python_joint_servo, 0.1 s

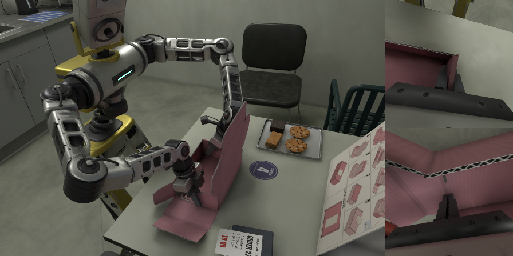R joints 79 39 -106 112 -125 69 -99, 426 -129 767, 29 1 -96, -3 100 0, 3. L joints 89 24 -118 87 -63 77 -126, 361 109 779, -47 0 -88, -1 100 0, 10. Torso joints 356. Base. Camera 737 -702 1521, -39 72 -58, 89 45 -6
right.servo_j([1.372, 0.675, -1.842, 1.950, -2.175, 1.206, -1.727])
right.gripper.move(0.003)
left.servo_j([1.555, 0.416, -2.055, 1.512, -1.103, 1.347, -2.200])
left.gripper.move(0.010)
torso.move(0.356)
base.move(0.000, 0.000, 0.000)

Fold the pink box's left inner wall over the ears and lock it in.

right.servo_j([1.356, 0.671, -1.852, 1.927, -2.173, 1.184, -1.740])
right.gripper.move(0.000)
left.servo_j([1.504, 0.387, -2.053, 1.419, -1.056, 1.383, -2.249])
left.gripper.move(0.020)
torso.move(0.354)
